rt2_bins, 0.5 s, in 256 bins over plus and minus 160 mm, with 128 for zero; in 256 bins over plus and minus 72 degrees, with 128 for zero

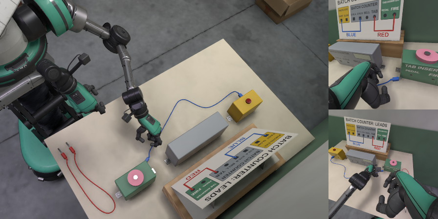R 425 108 286, -11 52 -85, 93 -25 -27, 13, tips 17 27 107, 18 67 108, 6 43 74, -10 40 66, -21 39 59. L 610 163 58, 18 -44 -88, -92 -40 1, 13, tips 17 -27 106, 17 -67 107, 6 -43 74, -10 -40 66, -22 -39 59. Base. Camera 843 -117 1202, -23 35 -91, 73 68 8

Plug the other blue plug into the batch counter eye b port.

0 128 128 128 128 128 128 220 128 128 128 128 128 128 128 128 128 128 128 128 128 128 128 142 95 113 129 129 121 221 128 128 128 128 128 128 128 128 128 128 128 128 128 128 128 128 128 128
